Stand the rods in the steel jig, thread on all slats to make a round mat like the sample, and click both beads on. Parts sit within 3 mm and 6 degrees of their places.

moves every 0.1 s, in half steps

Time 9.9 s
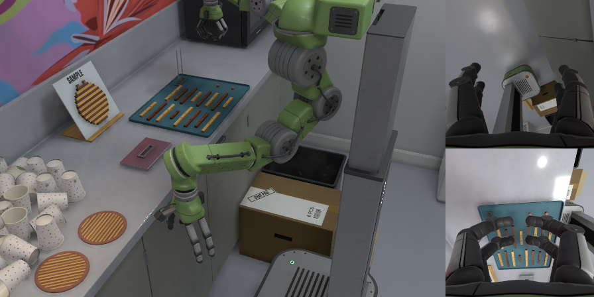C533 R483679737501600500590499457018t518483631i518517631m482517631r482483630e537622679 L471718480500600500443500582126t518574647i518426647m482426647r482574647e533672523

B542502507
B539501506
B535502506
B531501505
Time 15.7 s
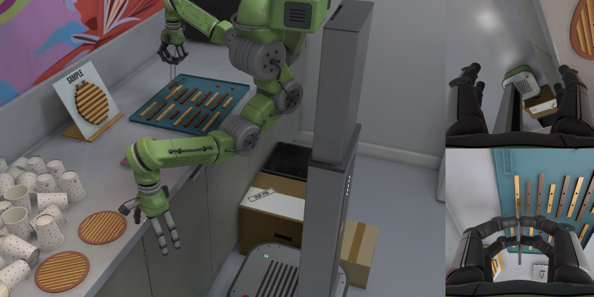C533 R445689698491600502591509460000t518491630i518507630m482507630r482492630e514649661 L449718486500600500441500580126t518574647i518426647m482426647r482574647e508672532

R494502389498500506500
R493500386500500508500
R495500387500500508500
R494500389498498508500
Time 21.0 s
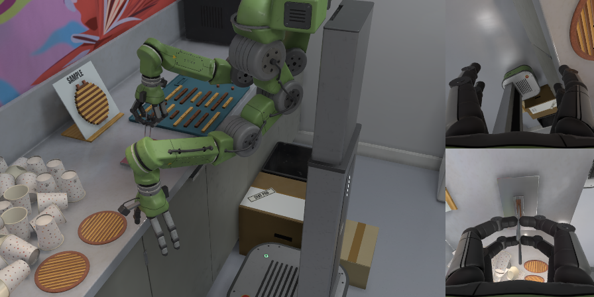C533 R433697594485599498589513457001t518490630i518507630m482507630r482492630e512661617 L449718486500600500441500580126t518574647i518426647m482426647r482574647e508672532

R495496503498498493500
R495498503498500493500
R493498502498500493500
R495498503500500492500
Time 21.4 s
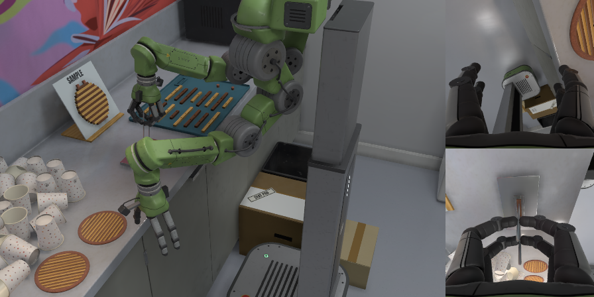C533 R431697594490599496590507457000t518490630i518507630m482507630r482492630e509658617 L449718486500600500441500580126t518574647i518426647m482426647r482574647e508672532

R496500501
R496500499502500494500
R497500497502500494500
R496498499503500495500
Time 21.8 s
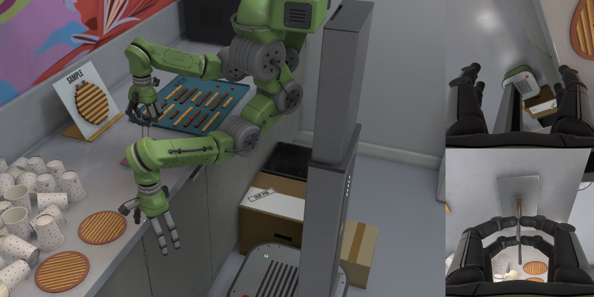C533 R430697593495600498590504457001t518490630i518507630m482507630r482492630e505655616 L449718486500600500441500580126t518574647i518426647m482426647r482574647e508672532

R496500499503500495500
R496500499502498494500
R497500497502498494500
R496498499501500496500
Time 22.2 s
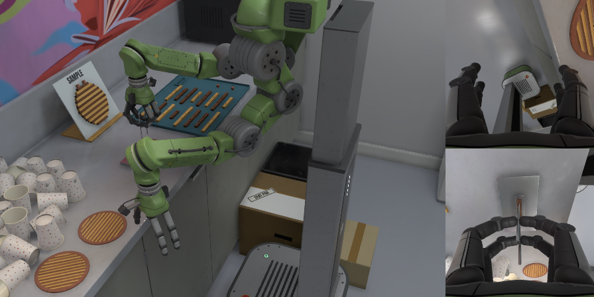C533 R428698593499600499591500458000t518490630i518507630m482507630r482492630e502652615 L449718486500600500441500580126t518574647i518426647m482426647r482574647e509672532

hold
R502498501
R504500501500500500500
hold
hold
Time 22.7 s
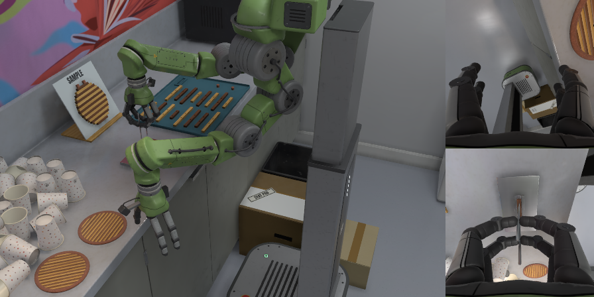C533 R428698593500600500591500458000t518490630i518507630m482507630r482492630e501651615 L449718486500600500441500580126t518574647i518426647m482426647r482574647e509672532

R502502501
R500504500i500497499m500496498r500504498
Rt500501500i500499500m500499500r500501500
R502498501t500499500i500501500m500501500r500499500
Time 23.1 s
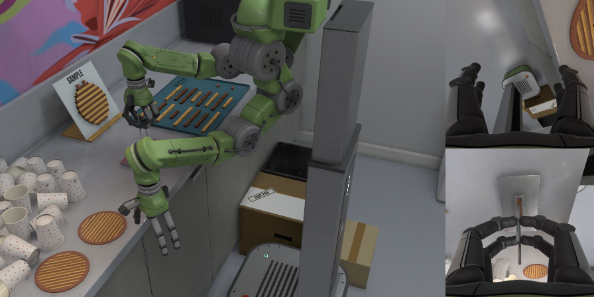C533 R428698593500600500591500458001t518490630i518507631m482508631r482491630e501651615 L449718486500600500441500580126t518574647i518426647m482426647r482574647e509672532

R504498501t500498500i500501500m500501500r500499500
Rt500498500i500502500m500502500r500498500
Rt500497500i500503500m500502500r500498500
Rt500494500i500507500m500507500r500494500
Rt500495500i500508500m500507500r500494500
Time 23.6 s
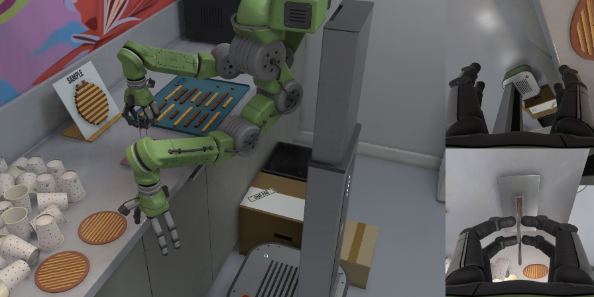C533 R428698593500600500591500458008t518486630i518511630m482511631r482488630e501651615 L449718486500600500441500580126t518574647i518426647m482426647r482574647e509672532

Ri500506500
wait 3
Rr500499500
hold
hold
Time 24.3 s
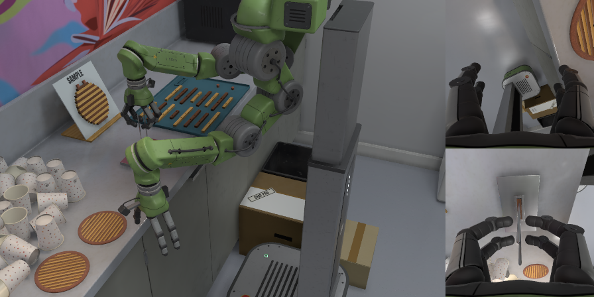C533 R428698593500600500591500458017t518483630i518516630m482517631r482483630e501651615 L449718486500600500441500580126t518574647i518426647m482426647r482574647e509672532

R514494524
R524490550
R533488571
R539486581
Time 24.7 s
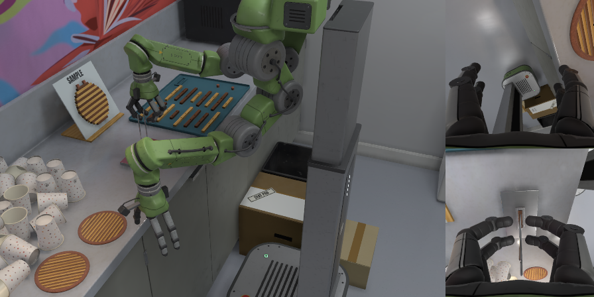C533 R432697603499600499591500458017t518483630i518517630m482517631r482483630e505653619 L449718486500600500441500580126t518574647i518426647m482426647r482574647e509672532

R543492586
R549498589
R553510591
R556520592
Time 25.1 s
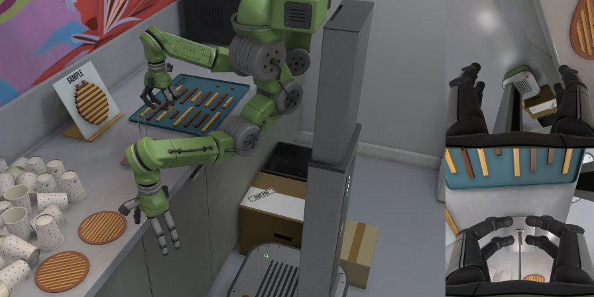C533 R442697621499600499591500458017t518483630i518517630m482517631r482483630e515656627 L449718486500600500441500580126t518574647i518426647m482426647r482574647e508672532

R560524595502498499500
R560524595
R560526595
R560526595e547526527
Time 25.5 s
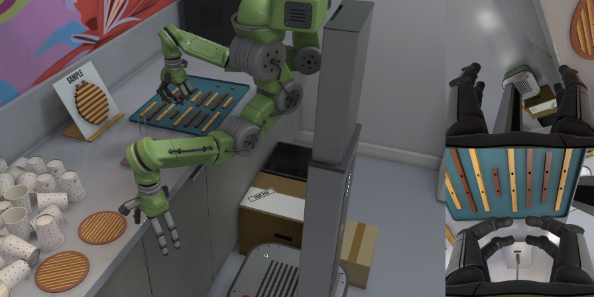C533 R454702640499600500591501458017t518483630i518517630m482517631r482483630e527660634 L449718486500600500441500580126t518574647i518426647m482426647r482574647e508672532

R560526595e543524524
R560526595e540526521 Le500500500
R560524595e536524520 Le500494500
R562524593501498498500
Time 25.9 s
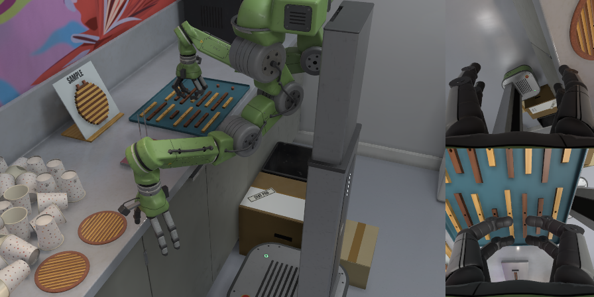C533 R466707659499600499591500458017t518483630i518517630m482517631r482483630e536666639 L449718486500600500441500580126t518574647i518426647m482426647r482574647e508672532

R565524592
R570524589
R573524584502500499500
R576524578
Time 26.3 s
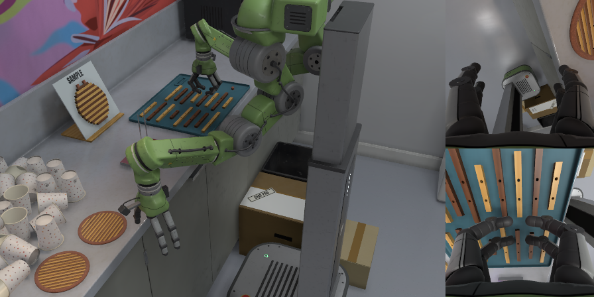C533 R480712677500600500591500459017t518483630i518517630m482517631r482483630e544668641 L449718486500600500441500580126t518574647i518426647m482426647r482574647e508672532

R579524575
R582524572
R585528562
R584532551
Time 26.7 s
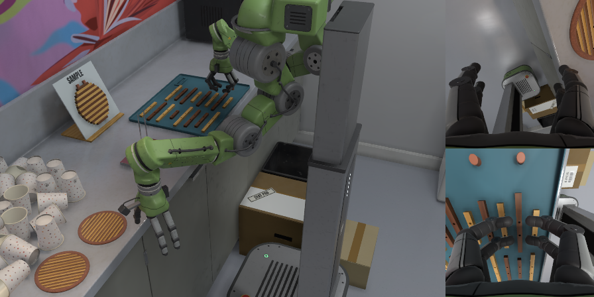C533 R497718691500600500591500459017t518483630i518517630m482517631r482483630e551670640 L449718486500600500441500580126t518574647i518426647m482426647r482574647e508672532

R570534531
R554532514
R531520502
hold
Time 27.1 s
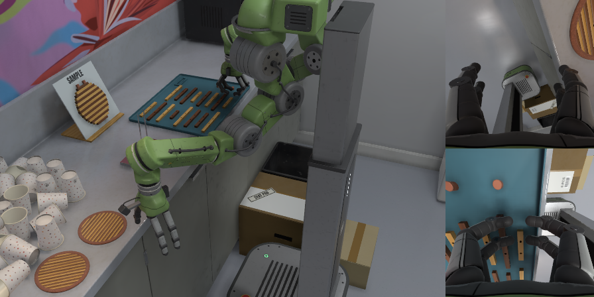C533 R506723694500600500591500459017t518483630i518517630m482517631r482483630e556673637 L449718486500600500441500580126t518574647i518426647m482426647r482574647e508672532

R502500499
R502500501500498500500
hold
hold
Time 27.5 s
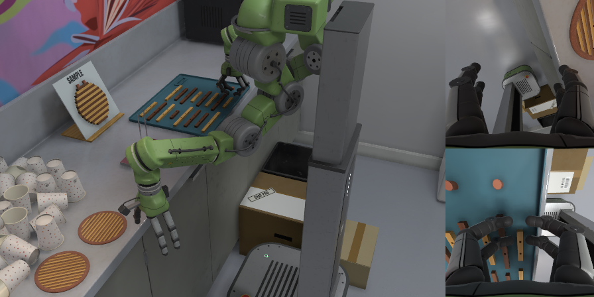C533 R506723694500600500592500460017t518483630i518517630m482517631r482483630e556673637 L449718486500600500441500580126t518574647i518426647m482426647r482574647e508672532

R502506501e501492498
R502514501
R502518501
R502518501
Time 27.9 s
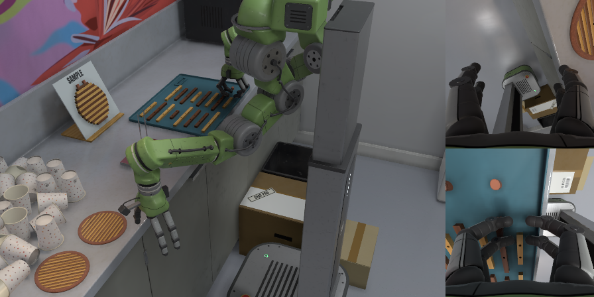C533 R506726694500600500592500460017t518483630i518517630m482517631r482483630e556672637 L449718486500600500441500580126t518574647i518426647m482426647r482574647e508672532

R500510500
hold
hold
Rt500503500i500497500m500497500r500502500
Rt500505500i500495500m500495500r500505500
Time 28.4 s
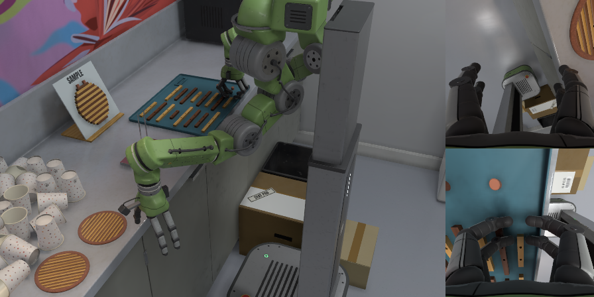C533 R506727694500600500592500460017t518483630i518516630m482516631r482483630e556673637 L449718486500600500441500580126t518574647i518426647m482426647r482574647e508672532

hold
Rt500504500i500495500m500495500r500505500
Rt500503500i500495500m500495500r500505500
Rt500503500i500495500m500495500r500505500
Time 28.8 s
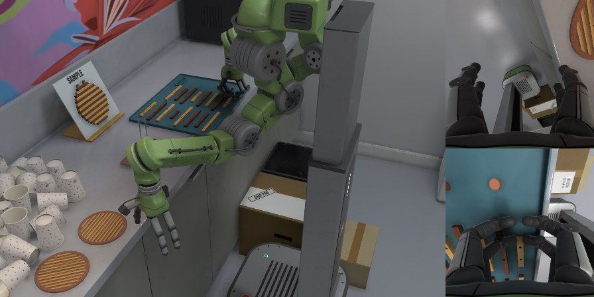C533 R506727694500600500592500460005t518489630i518510631m482511631r482488631e556673637 L449718486500600500441500580126t518574647i518426647m482426647r482574647e508672532

Rt500503500i500495500m500500499r500499500
Rt500504500i500495500m500500499r500499499
Rt500504500
R502500501t500504500
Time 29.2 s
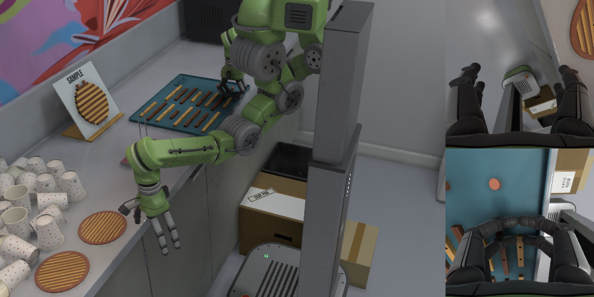C533 R506727694500600500592500460000t518493631i518506631m482511631r482487630e556673637 L449718486500600500441500580126t518574647i518426647m482426647r482574647e508672532

Rt500500499i500498498m500498499r500502499
Rt500500498i500496497m500496498r500504498
Rt500501498i500495497
Rr500504499
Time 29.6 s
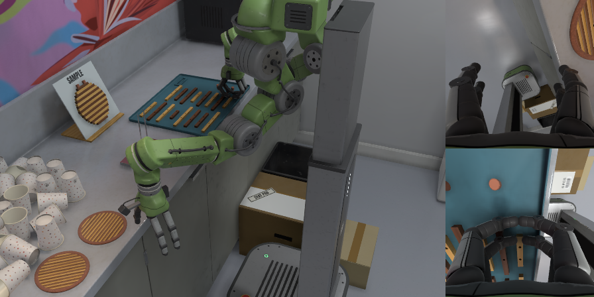C533 R506727694500600500592500460000t518492630i518505630m482511630r482488630e556673637 L449718486500600500441500580126t518574647i518426647m482426647r482574647e508672532

R502496501m500496499
R499474498
R489452493
R458444480
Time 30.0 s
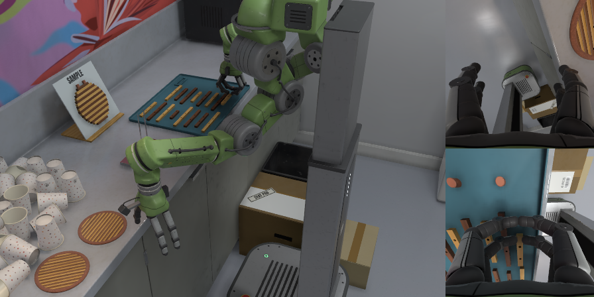C533 R504721693500600500592500460000t518492630i518505630m482511631r482488631e556671637 L449718486500600500441500580126t518574647i518426647m482426647r482574647e508672532

R428452468
R407458461
R402464457i500497498
R403464453
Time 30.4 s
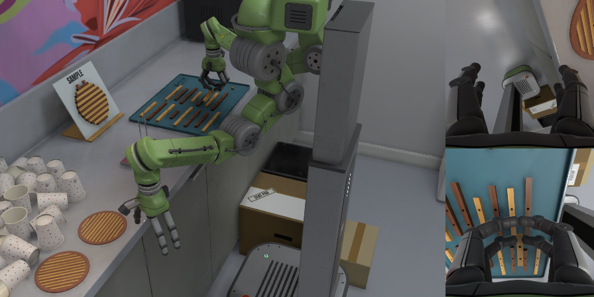C533 R485713685501600501592500460000t518492630i518505630m482511631r482488631e548668642 L449718486500600500441500580126t518574647i518426647m482426647r482574647e508672532

R408464451t500501499
R413462444
R417460437i500498499
R423458432
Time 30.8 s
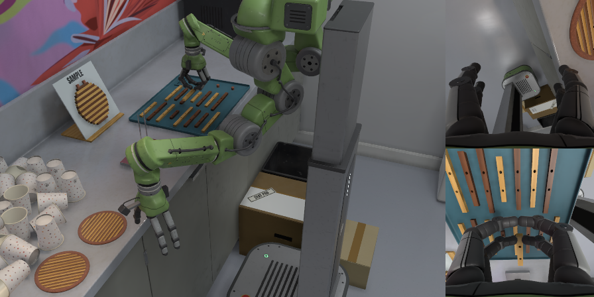C533 R466705673501600501592499460000t518492630i518505630m482511631r482488631e536663644 L449718486500600500441500580126t518574647i518426647m482426647r482574647e508672532

R426458427
R431458424
R434458422
R434458420
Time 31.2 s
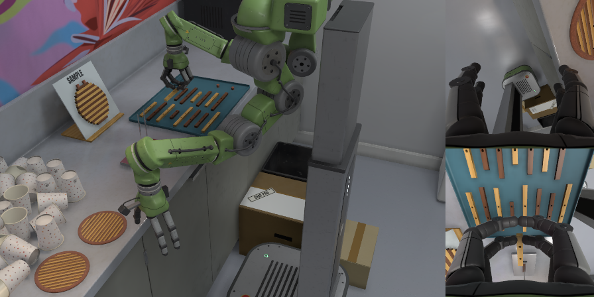C533 R452696657501600501592500460000t518492630i518505630m482511631r482488631e524658641 L449718486500600500441500580126t518574647i518426647m482426647r482574647e508672532

R435456419499502502500e444460479
R436456421e443454474
R436456421
R439460420
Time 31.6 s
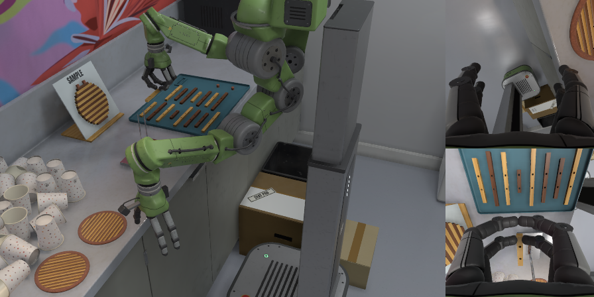C533 R438688640501600501591500459000t518492630i518505630m482511631r482488631e512649636 L449718486500600500441500580126t518574647i518426647m482426647r482574647e509671532

R441460418
R455462412
R478468403
R512480400
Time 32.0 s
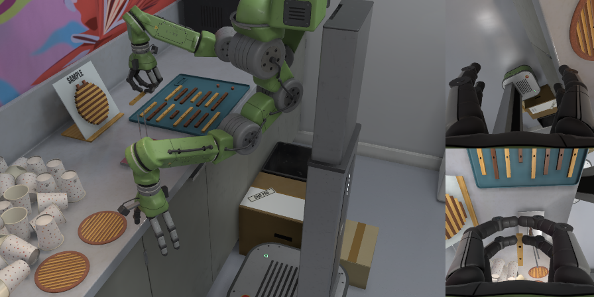C533 R429681621501600501591500459000t518492630i518505630m482511631r482488631e503642628 L449718486500600500441500580126t518574647i518426647m482426647r482574647e509671533

R538490404
R547498424
R541500447
R524500473
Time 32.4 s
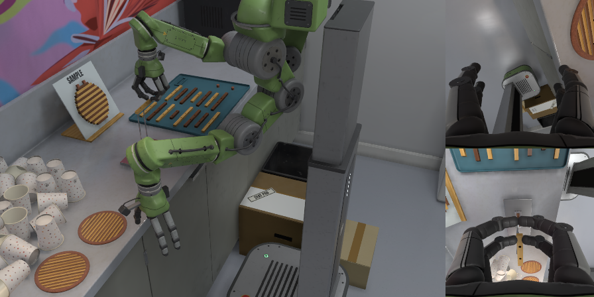C533 R437680606500600501591501459000t518492630i518505630m482511631r482488631e508644622 L450718486500600500441500580126t518574647i518426647m482426647r482574647e509671533

hold
hold
R501500502
hold
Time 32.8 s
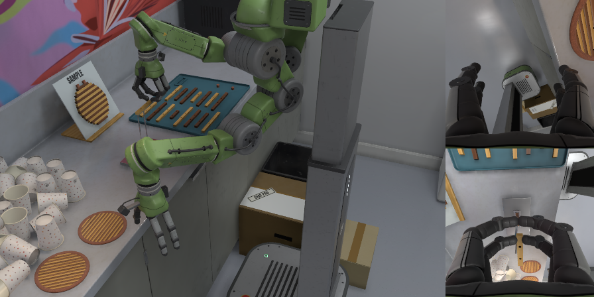C533 R437681606500600501591500459000t518492630i518505630m482511631r482488631e509644621 L449718486500600500441500580126t518574647i518426647m482426647r482574647e509671533

hold
R494500500
R482502499
R482504499
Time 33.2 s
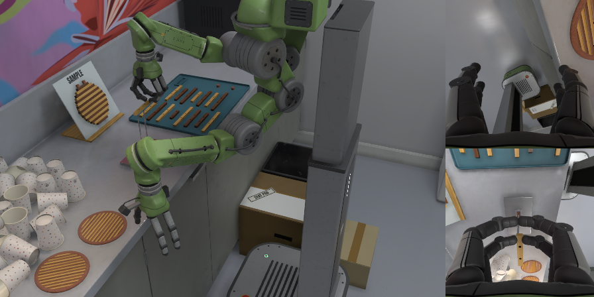C533 R435681606500600501591500459000t518492630i518505630m482511631r482488631e507644621 L449718486500600500441500580126t518574647i518426647m482426647r482574647e509671533

R492508500e490496499
R500510500e500496500
R504512501e502500501
R506512502e502504501 Le498502499
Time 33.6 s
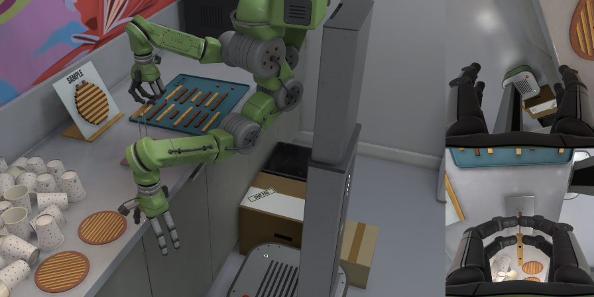C533 R434684606500600501591500459000t518492630i518505630m482511631r482488631e506644621 L449718486500600500441500580126t518574647i518426647m482426647r482574647e509670533

R504510501e500502500 Le498504499
hold
Rt500501499
hold
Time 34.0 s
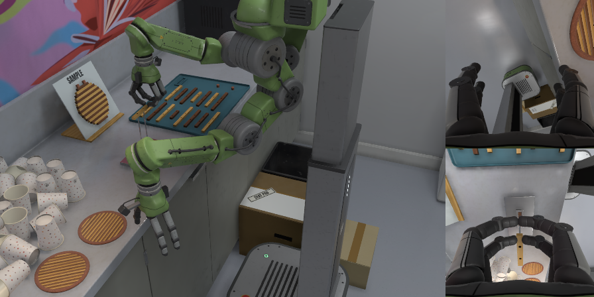C533 R434685606500600501591500459000t518492630i518505630m482511631r482488631e506644621 L449718486500600500441500580126t518574647i518426647m482426647r482574647e509671533

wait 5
R503498503
hold
hold
R504500501
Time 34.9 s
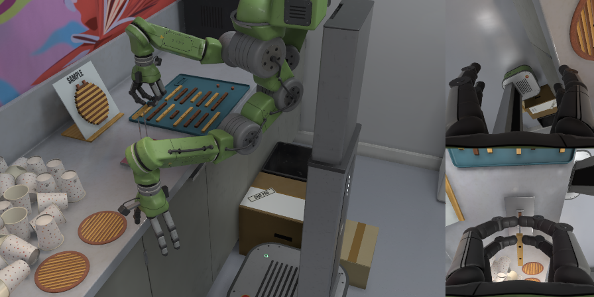C533 R434685606500600501591500459000t518491630i518505630m482511631r482488631e507644621 L449718486500600500441500580126t518574647i518426647m482426647r482574647e509671533

R504512501
R504536501
R504562501
R504580501
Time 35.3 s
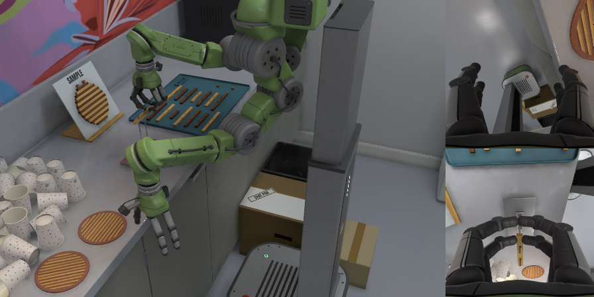C533 R434692606500600501591500459000t518491630i518505630m482511631r482488631e507649621 L449718486500600500441500580126t518574647i518426647m482426647r482574647e509671533

R504590501
R504594501
R502590501
R504582501
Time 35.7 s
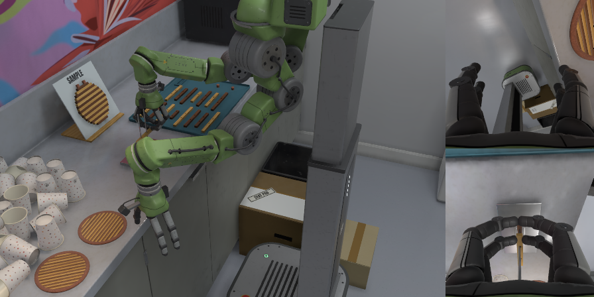C533 R434711606501600501591500459000t518491630i518505630m482511631r482488631e508660621 L449718486500600500441500580126t518574647i518426647m482426647r482574647e509671533

R504566501
R504546501
R502524501t500501500i500499499m500497498r500503498
R502508501t500496500i500505500m500501499r500500499
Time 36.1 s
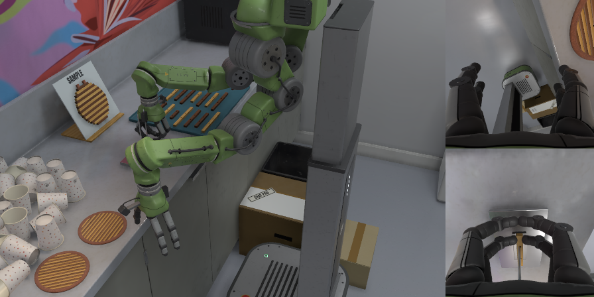C533 R434721606500600501591500459000t518491630i518505630m482511631r482488631e509665622 L449718486500600500441500580126t518574647i518426647m482426647r482574647e509671533

Rt500492501i500511501m500505500r500496500
Rt500491501i500512500m500506500r500495500
hold
Rt500498500i500505500
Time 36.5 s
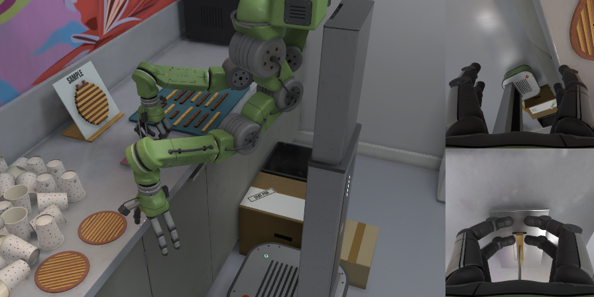C533 R434721606500600501591500459016t518483631i518515630m482516631r482484631e509665622 L449718486500600500441500580126t518574647i518426647m482426647r482574647e509671533

R504500501
Ri500500501
hold
hold
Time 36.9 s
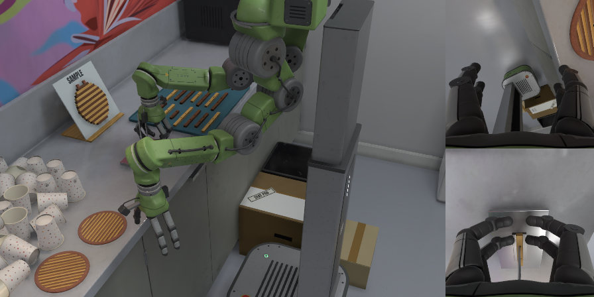C533 R434722606500600501591500459018t518483631i518517631m482517631r482483631e510666622 L449718486500600500441500580126t518574647i518426647m482426647r482574647e509671533

R514486524
R528476551i500500499
R549478573
R569488584
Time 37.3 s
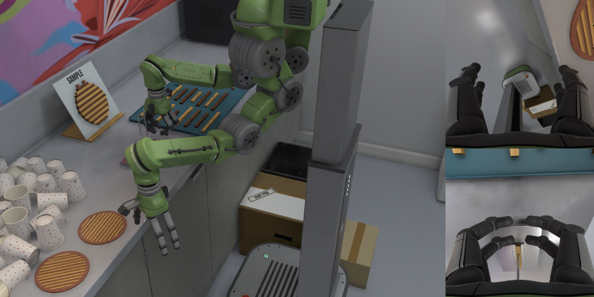C533 R441718616500600500591501459018t518483631i518517630m482517631r482483631e515667626 L449718486500600500441500580126t518574647i518426647m482426647r482574647e509671533

R580494589
R582498590
R580500589
R580500589
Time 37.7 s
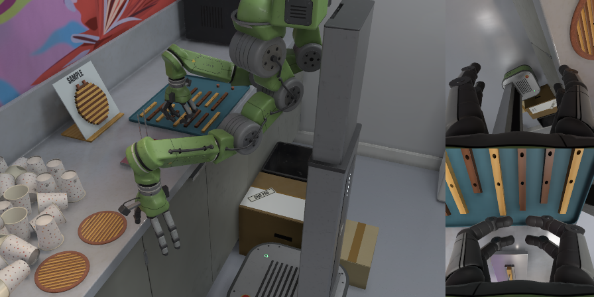C533 R457718634499600500591501459018t518483631i518517630m482517631r482483631e531671632 L449718486500600500441500580126t518574647i518426647m482426647r482574647e509671532

R582498590
R582500590
R580506589
R577512585
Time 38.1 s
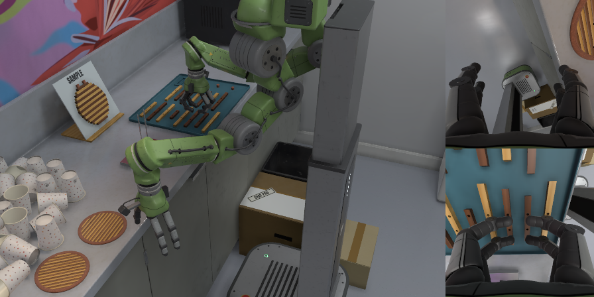C533 R473718652499600500591501459018t518483631i518517630m482517631r482483631e546672635 L449718486500600500441500580126t518574647i518426647m482426647r482574647e509671532

R563524568
R543530547
R522522525
hold
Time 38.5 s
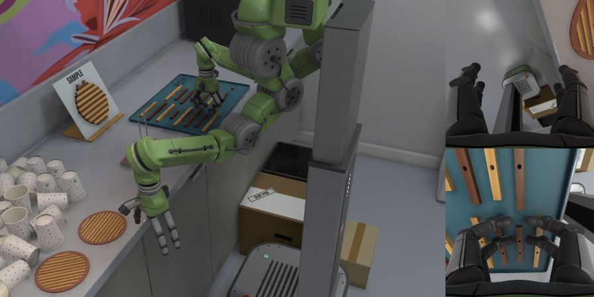C533 R481723661500600500591500459018t518483631i518517630m482517631r482483631e552673635 L449718486500600500441500580126t518574647i518426647m482426647r482574647e509671532

R501502502
hold
hold
R502506501
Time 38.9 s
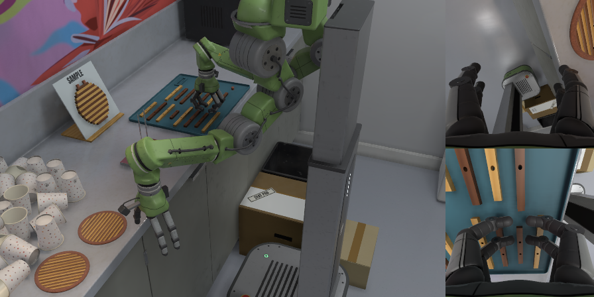C533 R481723661500600500591500459018t518483631i518517630m482517631r482483631e552673635 L449718486500600500441500580126t518574647i518426647m482426647r482574647e509671532

R502514501
R502518501
R500516500
hold
